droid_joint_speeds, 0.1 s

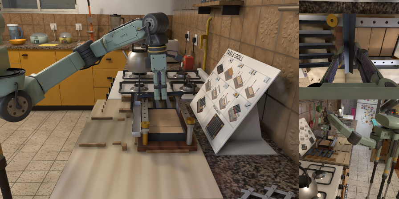R joints -43 108 69 90 -106 -106 140, 741 -51 121, 9 -2 -100, -22 -98 1, 25. Torso joints 577. Base. Camera 481 -860 401, 25 91 -34, 97 -26 1

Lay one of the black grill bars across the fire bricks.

[-0.01, -0.04, 0.02, 0.04, 0.03, 0.02, -0.01, 0.89, 0.000, 0.000, 0.000, 0.00]
